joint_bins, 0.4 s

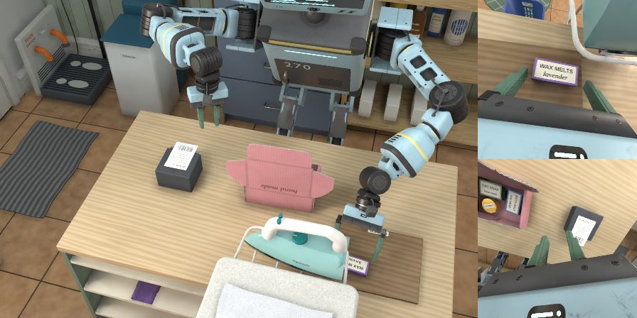R joints 152 46 -103 102 -75 89 -157, 528 -236 253, 14 1 -99, 53 -85 7, 34. L joints 128 37 -119 82 -122 35 -119, 729 247 49, 68 -10 -73, -14 -99 1, 110. Torso joints 335. Base. Camera 1638 224 1363, -65 -22 -73, -28 96 -4

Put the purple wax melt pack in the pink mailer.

128 128 128 128 128 128 128 80 119 117 128 106 135 119 119 255 128 128 128 128
